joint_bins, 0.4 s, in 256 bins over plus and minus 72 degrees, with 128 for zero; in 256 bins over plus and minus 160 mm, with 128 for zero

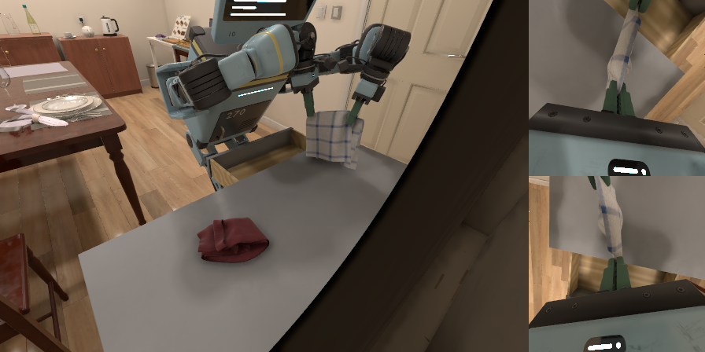R joints 143 17 -76 106 96 -97 67, 462 0 970, 26 11 -96, 40 -92 1, 3. L joints 143 9 -85 57 113 -108 -103, 578 47 971, -20 -10 -97, -39 92 -1, 3. Torso joints 254. Base. Camera 930 -599 1253, -61 54 -58, 65 76 2

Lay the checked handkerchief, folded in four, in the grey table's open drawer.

126 133 134 129 133 128 98 3 131 142 128 150 134 135 164 1 127 128 128 128
